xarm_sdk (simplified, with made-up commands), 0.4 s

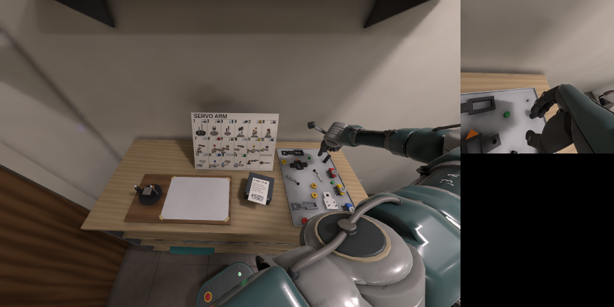R 335 -690 114, 0 1 -100, 26 -97 -1, 29, tips 15 25 124, 23 69 126, 6 69 125, -10 40 66, -21 39 60. Base. Head -29 50. Camera 118 -44 703, 56 -31 -77, -49 -87 0
arm.set_servo_cartesian([334.5, -689.8, 114.5, -179.5, -0.1, 14.9])
arm.set_gripper_position(259)
arm.move_thumb(14.8, 24.9, 123.9)
arm.move_index(23.5, 69.1, 125.7)
arm.move_middle(6.5, 69.2, 124.9)
arm.move_ring(-9.7, 39.9, 65.9)
arm.move_little(-21.0, 39.5, 59.7)
base.move(0.0, 0.0, 0.0)
head.move(-29.1, 49.9)

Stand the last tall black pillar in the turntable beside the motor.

arm.set_servo_cartesian([315.9, -755.1, 90.4, -180.0, 0.0, 8.4])
arm.set_gripper_position(266)
arm.move_thumb(15.0, 25.3, 123.9)
arm.move_index(23.4, 69.2, 125.7)
arm.move_ring(-9.7, 39.9, 65.7)
arm.move_little(-21.7, 39.5, 59.3)
head.move(-29.0, 50.0)
